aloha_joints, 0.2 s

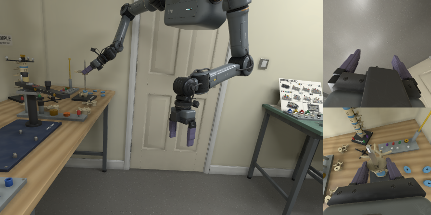R joints 17 86 -83 106 26 -43 -77, 365 -578 1015, 64 -42 -65, -55 -83 -1, 51. L joints -26 7 0 106 -1 -80 1, 273 301 884, 0 11 -99, -5 -99 -11, 94. Torso joints 657. Base. Camera 790 771 1213, -62 -73 -29, -78 62 11
[-0.451, 0.120, 0.006, 1.853, -0.025, -1.401, 0.020, 1.00, 0.295, 1.499, -1.442, 1.849, 0.454, -0.750, -1.337, 0.55, 0.657, 0.000, 0.000, 0.000]

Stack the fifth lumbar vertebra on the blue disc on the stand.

[-0.449, 0.120, 0.005, 1.845, -0.025, -1.396, 0.020, 1.00, 0.330, 1.368, -1.531, 1.688, 0.508, -0.719, -1.339, 0.44, 0.659, 0.000, 0.000, 0.000]
